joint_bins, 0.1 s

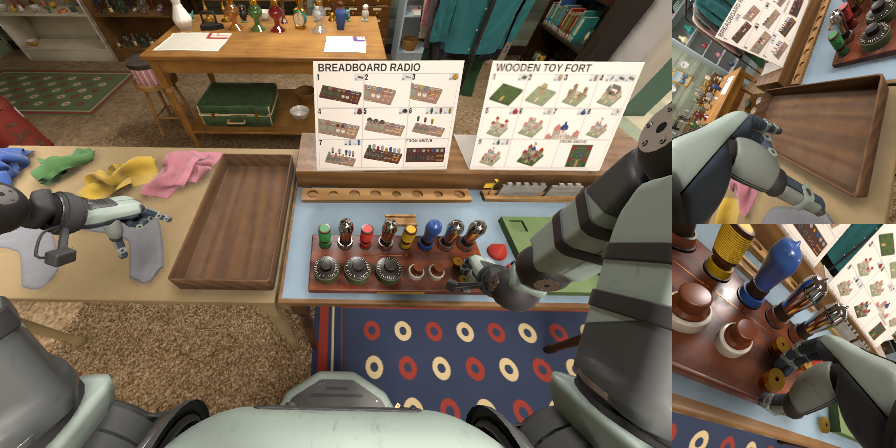R joints 134 14 -15 138 -4 42 -3, 392 -309 812, 0 1 -100, 95 -32 0, 33, tips 13 17 105, 19 62 105, 5 62 105, -8 34 55. L joints 150 10 -58 117 -62 -18 -54, 402 387 975, 0 0 -100, -86 50 0, 61, tips 12 11 103, 13 -89 104, 5 -36 62, -9 -34 55. Torso joints 671. Base. Camera 125 7 1397, 59 1 -80, 2 -100 0

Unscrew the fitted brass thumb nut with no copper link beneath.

124 111 135 127 148 119 176 103 128 128 128 128 128 128 128 128 128 128 128 128 128 128 128 128 128 128 128 194 128 128 128 128 128 128 128 128 128 128 128 128 128 128 128 128
